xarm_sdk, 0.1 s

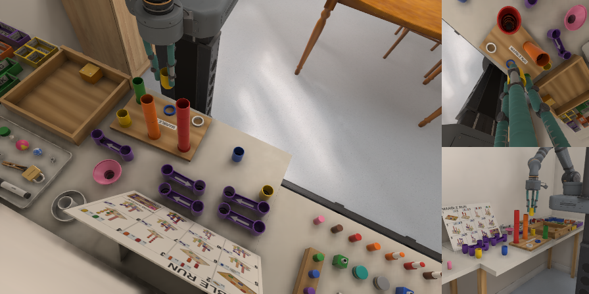R 295 123 248, 1 2 -100, 100 -8 0, 34. Base. Camera 747 394 791, -49 -9 -87, -36 93 11
arm.set_servo_cartesian([295.4, 123.4, 247.7, 179.8, -1.2, 85.3])
arm.set_gripper_position(227)
base.move(0.0, 0.0, 0.0)

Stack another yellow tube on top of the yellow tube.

arm.set_servo_cartesian([306.6, 68.7, 244.7, 179.9, -0.5, 85.2])
arm.set_gripper_position(190)
base.move(-0.1, 0.1, 0.0)
